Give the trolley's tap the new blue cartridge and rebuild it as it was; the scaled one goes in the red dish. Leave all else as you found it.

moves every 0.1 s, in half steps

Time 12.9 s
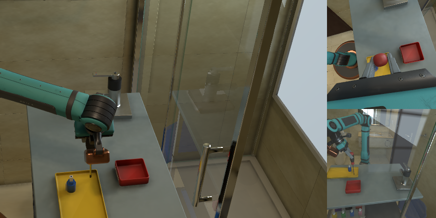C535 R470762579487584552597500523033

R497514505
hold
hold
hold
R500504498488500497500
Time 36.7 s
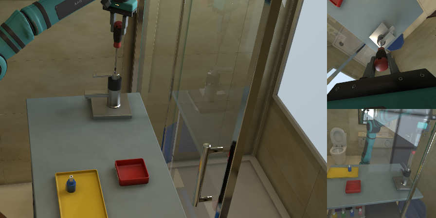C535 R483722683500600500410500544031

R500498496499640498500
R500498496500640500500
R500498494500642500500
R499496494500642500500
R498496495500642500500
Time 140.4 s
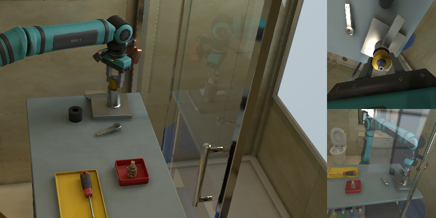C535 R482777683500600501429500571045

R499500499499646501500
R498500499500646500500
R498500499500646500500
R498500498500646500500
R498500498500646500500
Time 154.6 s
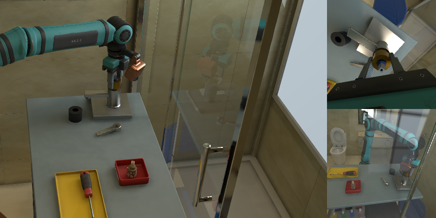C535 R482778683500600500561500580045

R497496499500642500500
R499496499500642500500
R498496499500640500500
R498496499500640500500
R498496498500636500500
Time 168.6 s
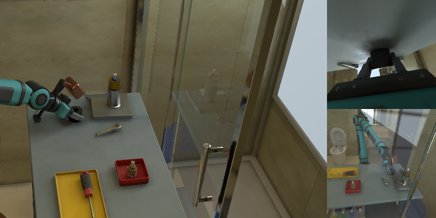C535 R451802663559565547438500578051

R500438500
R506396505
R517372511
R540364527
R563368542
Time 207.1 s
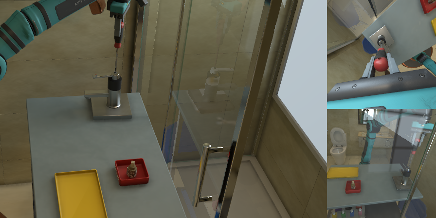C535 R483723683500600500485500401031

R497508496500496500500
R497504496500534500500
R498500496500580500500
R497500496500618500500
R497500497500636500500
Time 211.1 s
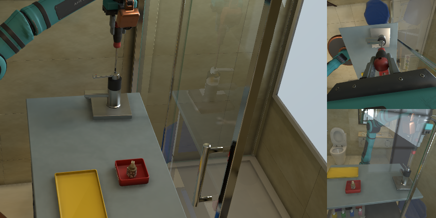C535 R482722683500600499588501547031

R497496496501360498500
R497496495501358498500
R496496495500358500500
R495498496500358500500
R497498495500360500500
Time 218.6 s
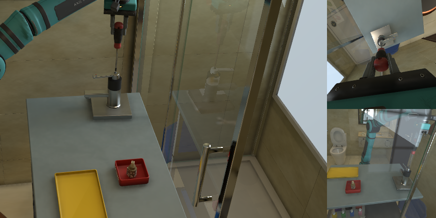C535 R483722682500600500401500484031

R498496498500358500500
R499496497500358500500
R500496500500360500500
R500496500500362500500
R498502501500396500500
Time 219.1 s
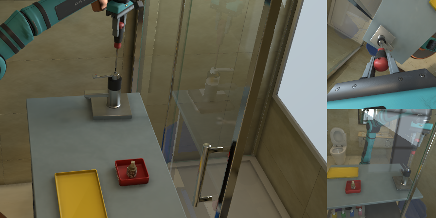C535 R483722683500600500462500408031

R497508499500438500500
R498510499
R497508496500496500500
R498504496500536500500
R498504496500580500500
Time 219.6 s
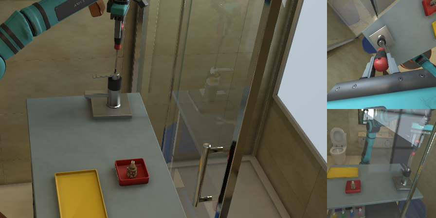C535 R483724683500600500484500401031

R497504496498618500500
R497502497498636501500
R496502497500640500500
R496502495499642498500
R495502496498642499500
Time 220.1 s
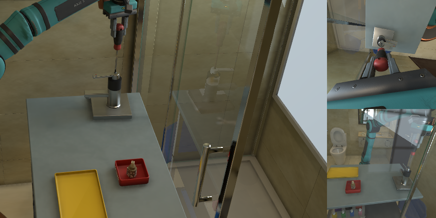C535 R483724682500600500413500452031

R495502497498644499500
R497502497500644500500
R496502498500642498500
R496502498500642498500
R496502499497642499500
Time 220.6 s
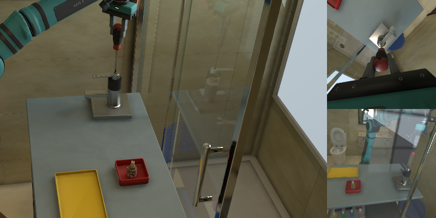C535 R482724682500600500413500549031

R497502499499644498500
R497502500499644498500
R498502499498644499500
R498502499498642499500
R498502500498642500500
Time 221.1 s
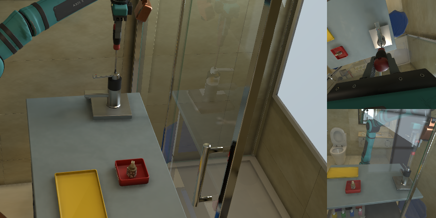C535 R482724683500600500495500600031

R498502500498642500500
R500502500498642500500
R500502500498644501500
R500502500498644501500
R500502497499644499500
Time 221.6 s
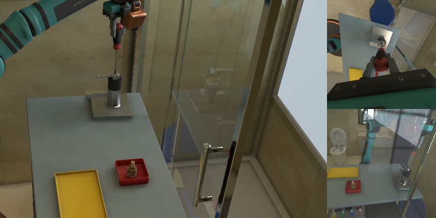C535 R482724683500600500582500557031

R499502497498642499500
R501502498500642500500
R500502498500614500500
R500502498498572500500
hold
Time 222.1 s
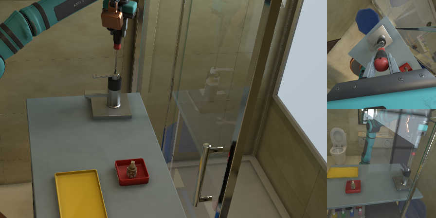C535 R482724683500600500596500473031

hold
hold
hold
R499492496500500500500
R499486496500492500500
R497484497500456500500
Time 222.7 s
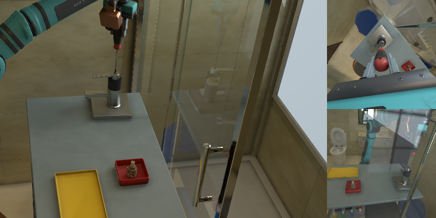C535 R483724683500600500595500470031

R495486497500412500500
R495492497500378500500
R496496496500364500500
R496496496500360500500
R495496496500360500500
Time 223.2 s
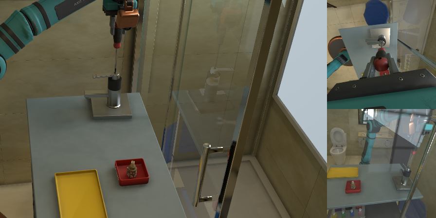C535 R482723683500600500589500546031

R496496495501360498500
R495496496501360498500
R496496495502358499500
R497496495500358500500
R499496496500358500500
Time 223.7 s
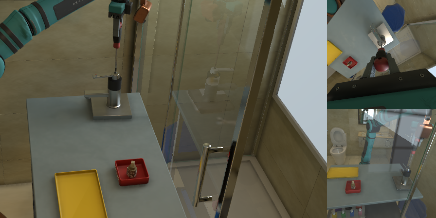C535 R482723683501600500508500600031

R500496494500360502500
R498496496500360500500
R499498496500360500500
R498496496502358501500
R498496496501358501500
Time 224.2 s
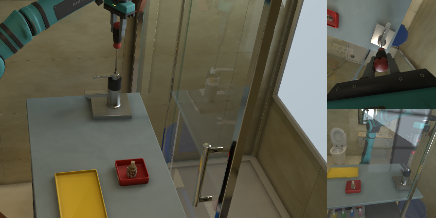C535 R482723682500600500420501560031

R500496497501358502500
R501498497500360500500
R500498498500360500500
R500496498500360500500
R500496498500358500500
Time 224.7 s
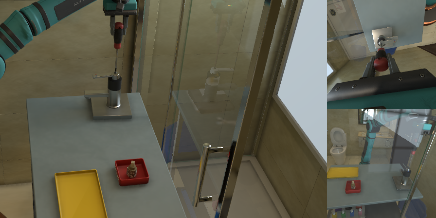C535 R483723682500600500407500464031

R500496500500358500500
R500496500500358500500
R497496500500362500500
R497502499500396500500
R497508499500440500500
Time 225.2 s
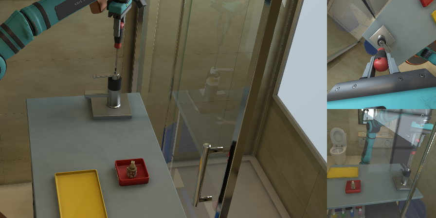C535 R483723683500600500477500403031

R498510499498476500500
R498508498500496500500
R497504496500534500500
R498504496500580500500
R497502496500618500500
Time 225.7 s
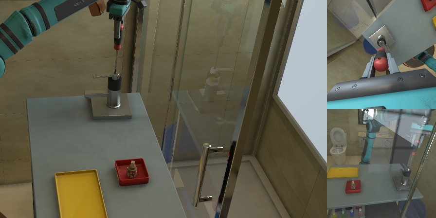C535 R483724683500600500472500404031

R497502497500636500500
R497502495500640500500
R496500495500642500500
R497500497500642500500
R497500498498644499500
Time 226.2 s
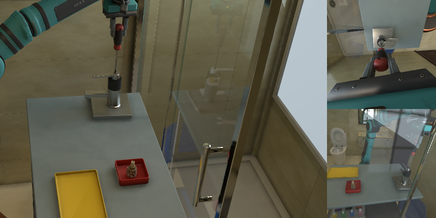C535 R483724682500600500405500470031

R494502498498644499500
R494500497500642498500
R496500496500642498500
R497500499499642498500
R497500499500644500500
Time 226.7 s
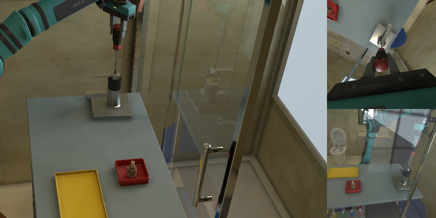C535 R482724682500600500424500565031

R497502500499644498500
R497502500498644499500
R498502499498642499500
R498502500498642500500
R498502500498642500500
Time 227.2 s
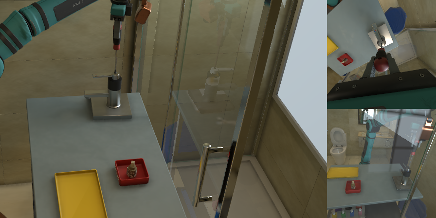C535 R482724683500600500515500599031

R500502500498644500500
R500502500498644501500
R502502499498644501500
R500500497499642499500
R499500497498642499500
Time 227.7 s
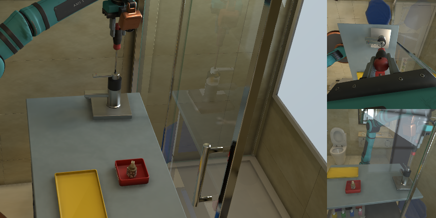C535 R482724683500600500592500539031

R501502498498642499500
R500502498498614500500
R500500498498572500500
hold
hold
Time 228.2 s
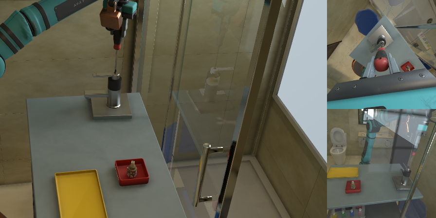C535 R483724683500600500595500470031

hold
hold
R499492496500500500500
R499486496500494500500
R497484497500456500500
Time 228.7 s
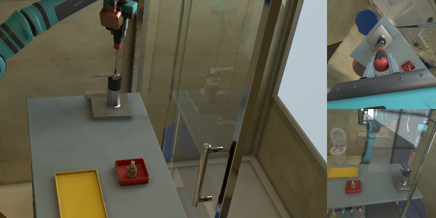C535 R483724683500600500596500471031

R495486497500412500500
R495492497500378500500
R496496496500364500500
R496496496500360500500
R495496496500358500500
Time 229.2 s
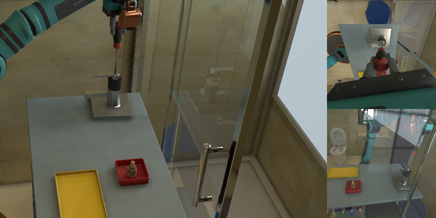C535 R482723683500600499584501554031

R496496495501360498500
R495496496501360498500
R496496495502360499500
R497496495500358500500
R498498494500358500500
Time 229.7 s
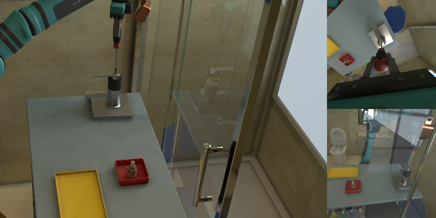C535 R482723683501600500498500600031

R499498494500358500500
R498496496500360500500
R499496496500360500500
R499496497502360501500
R500496497501358501500
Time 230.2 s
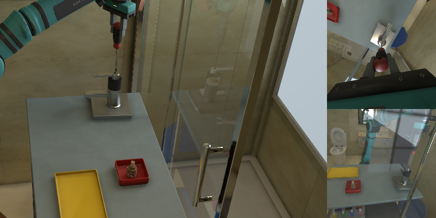C535 R482723682500600500414500552031

R500496497501358502500
R499496498500358500500
R500498498500358500500
R500496498500360500500
R498496498500360500500
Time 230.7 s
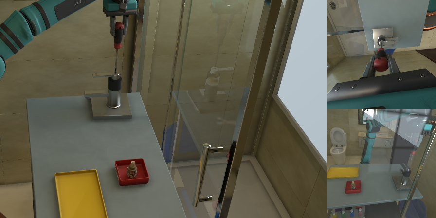C535 R483723682500600500411500455031

R499496497500360500500
R498496499500358500500
R500498500500360500500
R500502500500394500500
R497508499
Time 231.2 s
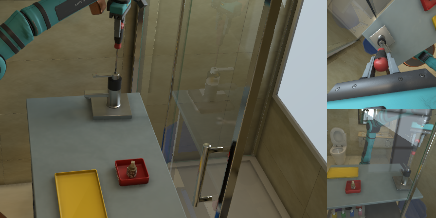C535 R483723683500600500482500402031

R498510499498476500500
R496508499
R498504498
R498504498500500500500
hold
hold
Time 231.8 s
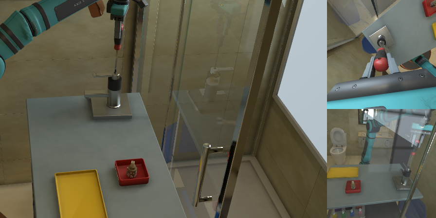C535 R483724683500600500488500401031

hold
R498504496500538500500
R498504496500574500500
R497502496500602500500
R497500497500612500500
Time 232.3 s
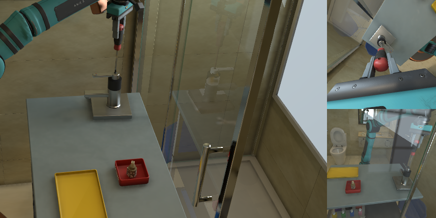C535 R483724683500600500451500413031

R498502496500614500500
R498502497500616500500
R496502496500616500500
R495502496498616499500
R496502498498616499500
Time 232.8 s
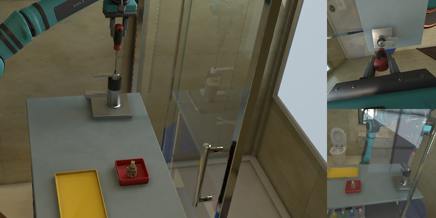C535 R482724682500600500403500476031

R497502497498616499500
R496502497500616500500
R496502498500614500500
R496502499500614498500
R497502499498616501500
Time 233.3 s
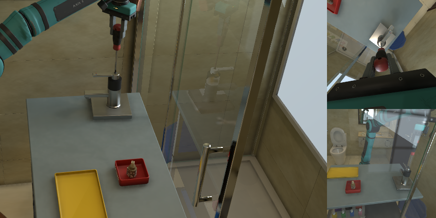C535 R482724682500600500416500554031

R497502499500616500500
R497502500500616500500
R497502500499616499500
R497502501498616499500
R498502499498616499500
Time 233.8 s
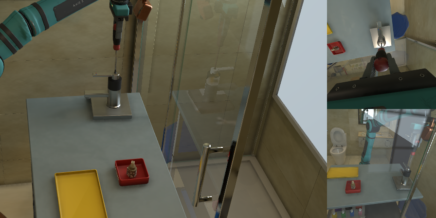C535 R482724683500600500482500598031

R498502499500616500500
R498502500500616500500
R500502500498616500500
R500502500498616500500
R500502500498616501500
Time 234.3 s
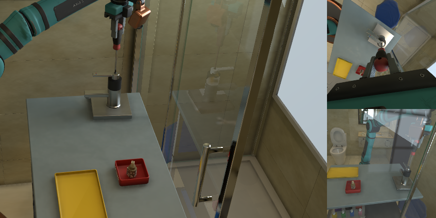C535 R482724683500600500559500581031

R499502498500616500500
R499502498499614498500
R500502497498594499500
R499502497500570500500
R501502498499552502500
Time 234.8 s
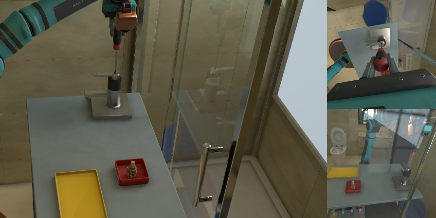C535 R482724683500600500596500529031

R497496497500490500500
hold
hold
hold
hold
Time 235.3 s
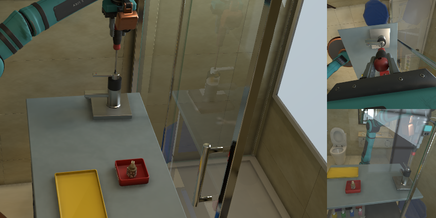C535 R482724683500600500593500536031

R499470497
R497450490498500499500
R495460457493502497500
R492492415485502494500
R487526377478504491500
